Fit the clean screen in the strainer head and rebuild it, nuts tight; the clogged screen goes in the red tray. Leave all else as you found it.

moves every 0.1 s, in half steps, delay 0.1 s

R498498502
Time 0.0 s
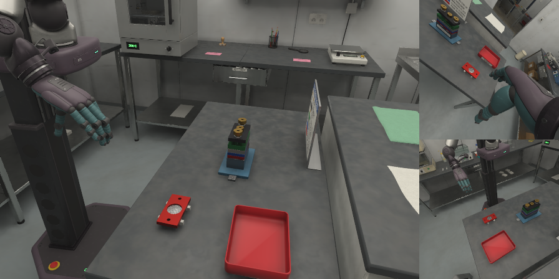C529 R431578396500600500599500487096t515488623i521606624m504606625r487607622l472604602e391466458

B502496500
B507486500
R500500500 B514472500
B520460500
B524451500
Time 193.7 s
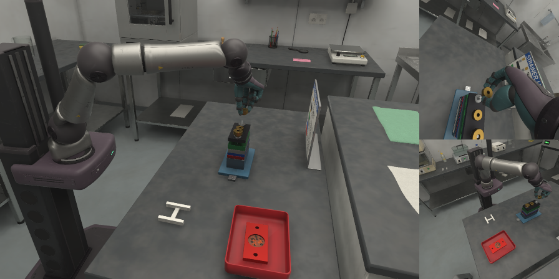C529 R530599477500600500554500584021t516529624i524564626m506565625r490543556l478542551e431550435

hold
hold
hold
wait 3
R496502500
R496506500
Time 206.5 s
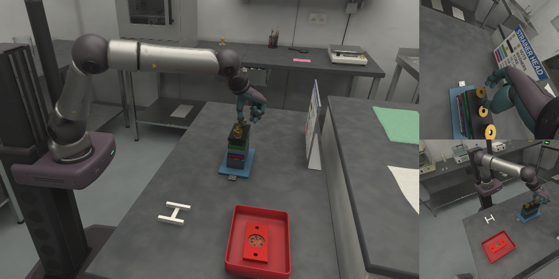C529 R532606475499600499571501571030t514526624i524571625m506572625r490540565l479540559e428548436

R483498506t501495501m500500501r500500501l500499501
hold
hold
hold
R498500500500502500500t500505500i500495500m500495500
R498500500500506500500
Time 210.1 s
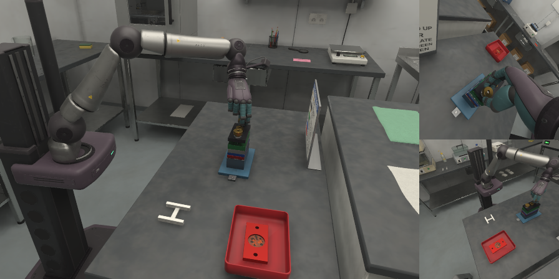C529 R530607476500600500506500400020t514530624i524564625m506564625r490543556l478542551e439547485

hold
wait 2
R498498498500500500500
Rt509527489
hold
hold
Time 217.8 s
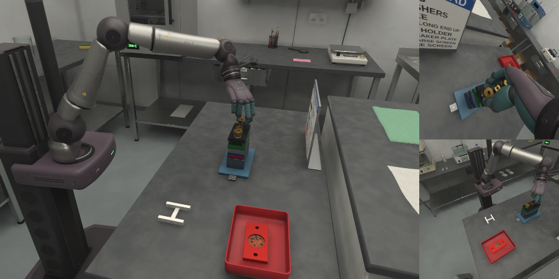C529 R530607476500600499544499410023t511527624i525563625m506566626r490543556l478542551e429540481

Rt502494500i500507500m500506500r500498502l500499501
Rt502496500i499506500m500504500r500499504l501497503
Rr500497505l501498505
Rt501500500i499501500m500500499r500499506l500499503
R496486498t501500500i500501500m500501499l500500502
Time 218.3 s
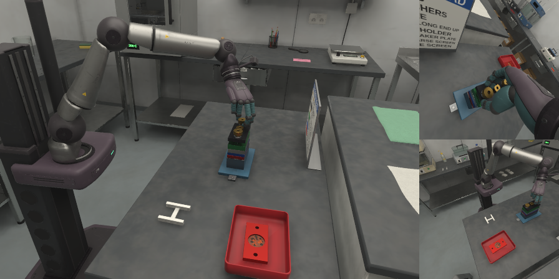C529 R530607476500600499543499410034t514522624i524571625m506571626r490540560l479539555e429540482

R496468498r500501503l500500502
R495460491500488500500r500500502
R492462481500470500500r500500502l500500502
R490474465500444500500
R485486450502422500500l501500502
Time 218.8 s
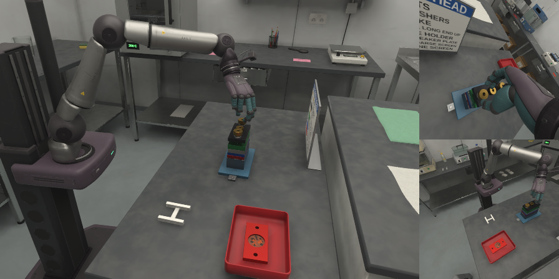C529 R529601474500600499555499417035t515522624i524572625m506572625r490540565l478539558e425537479

R482494442502408500500r500500501
R480496440502400498500
R480496440500398498500
R482496438500398498500
R486496444500406498500
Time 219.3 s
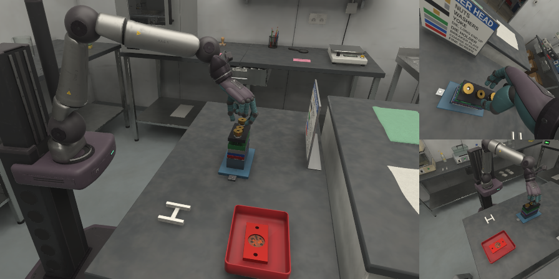C529 R526601462499600500595501470035t515522624i524572625m506572625r490540566l479539559e412531465

R488498457500418498500
R491504471500440498500
R492516477500464498500
R494526483
R495532487
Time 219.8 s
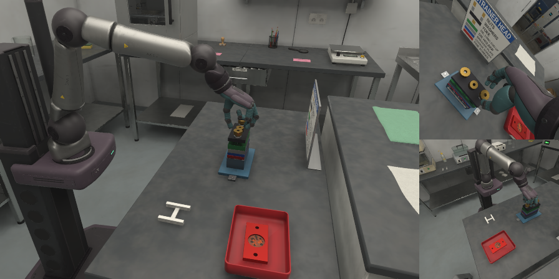C529 R524602456500600500600500509035t515522624i524572625m506572625r490540566l479539559e411532456

R496528496
hold
hold
hold
hold
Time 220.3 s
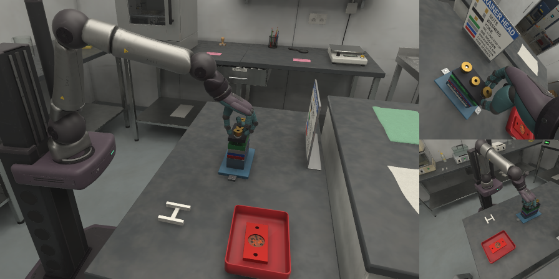C529 R524606455500600500600500510035t515522624i524572625m506572625r490540566l479539559e411532454

R498500500t500505500i500495500m500496500
R500500500
Rt500505500i500495500m500496500
Rt500504500i500495500m500496500
R498500500500502500500t500499500i500495500m500496500
R496500500i500499500m500496500
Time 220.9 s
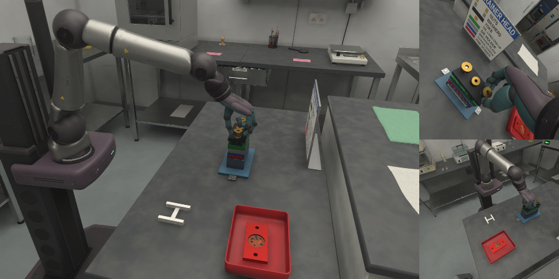C529 R524606455500600500600500509025t515526625i524565626m506566625r490540566l479539559e412533454

R494502499500506500500m500496501
R494502499500510500500t501502500i499498500m501500500
R494502499500526500500t501513497i499492498m500495498r500500498l500500499
R496502502500542500500t502524493i498486496m499490495r500500497l500500497
R496500502500554500500t503530489i497483494m499485494
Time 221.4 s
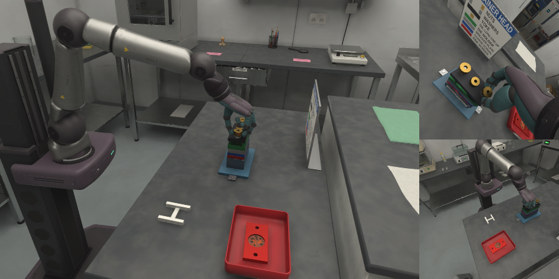C529 R524607455500600500600500501022t514528624i524565626m506565625r490540565l479539559e411532456

R496500502500560500500t505528489i497483494r500500497l501500497
R496500500500562500500t507528489i497483494m500485494r500500497
R496500498500562500500l501501498
R496500498500562500500t510527490m499484493r500500497l500500498
R496500498500560500500
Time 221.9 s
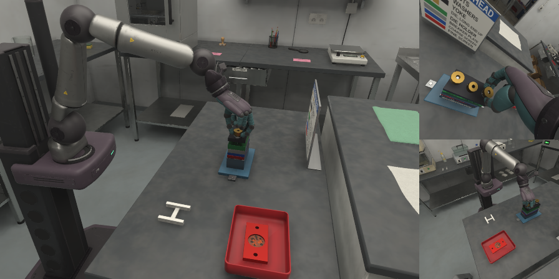C529 R524607456500600501592500461019t508530623i524563625m507566625r491540561l479540555e412531466

R496500498500550500500t514527490m499483493r500500497l500500498
R496500498498540500500
R494500497500530502500e515506508
R494500497500524502500t515528489m498483492r499501499l500501499
R494500497500522502500
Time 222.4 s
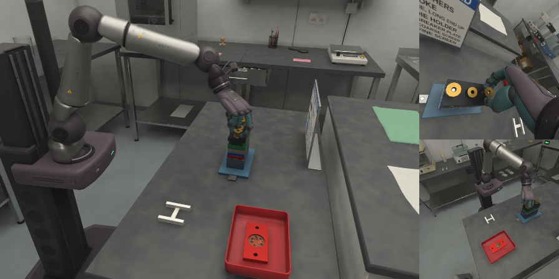C529 R524607456501600500577500436019t508530623i525562625m507566626r491540558l479540552e415532471

R494500497500522500500t516528489m498482492l500501499
R494500497500524500500t516528489r500501499l500501499
R494500497500524502500
R494500497500522502500
R496500498502522502500i496484494r500501499l500501500
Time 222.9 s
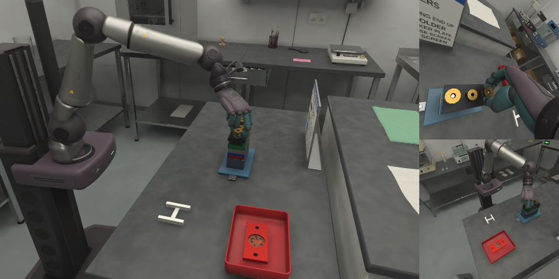C529 R524607456501600500566499425019t512530624i525563625m506566625r490542557l478541551e417533473

R494500497502522500500
R494500497502524500500t515529488r500501499
R496498498500494500500
hold
hold
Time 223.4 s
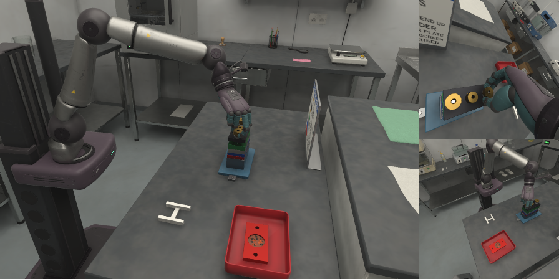C529 R524607456501600500562500421020t514529624i524563625m506565625r490543556l478542551e418533474

hold
hold
Rt506515496i499492498m500492497
Rt499500500i501500500m500499500
Rt500498500i500502500m500502500
Rt501496500i499504500m500504500
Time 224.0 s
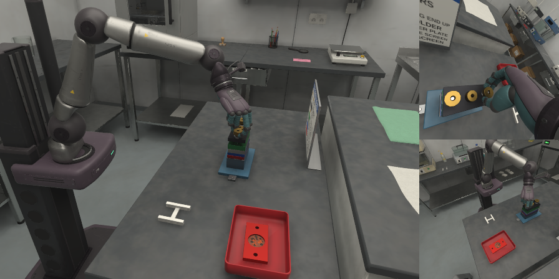C529 R524607456501600500564500423022t513528624i525564626m506566626r490543556l478542551e418533473

Rt502494500i499507500m500506500r500499502l500499501
Ri499506500m500505500r500498506l501498505
Rt500498500m500501500r500498506l500499503
Ri500501500r500498504l501499505
R498490500t500496500i500504500m501503500r500499503l500499504
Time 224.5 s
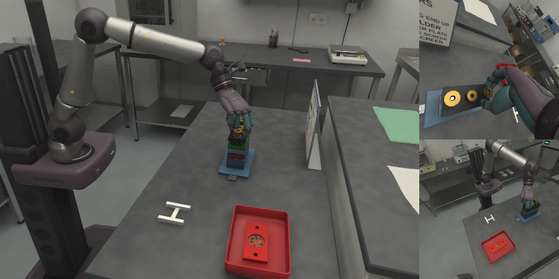C529 R524607456500600500563500422035t515522624i523572626m506572626r490540561l478541555e418533473

R498472500
R496448500r500500502l500499502
R492426501r500500502
R474418503500490500500t500489500i500510499m500511499l501500501
R449418511500472500500t500486500i500514499m500515499
